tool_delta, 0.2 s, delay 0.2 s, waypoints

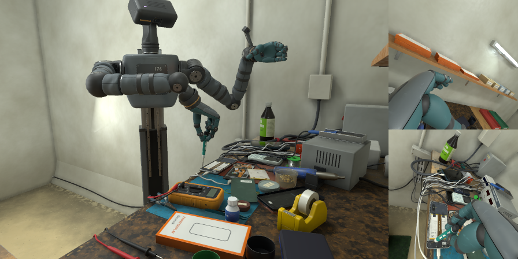R 36 217 849, 0 100 7, 87 -3 49, 2, tips 15 37 124, 25 55 126, 7 53 125, -10 41 60, -21 40 55. L 250 -69 923, -39 24 -89, -87 23 44, 96, tips 15 12 123, 21 -106 124, 4 -106 125, -13 -107 122, -28 -104 102. Camera 342, 0 22 98, 100 1 0

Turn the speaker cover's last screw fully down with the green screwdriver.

R500500502500500501498t501505499i499497499m500498499r499500499l500500499 L500500500500500500500
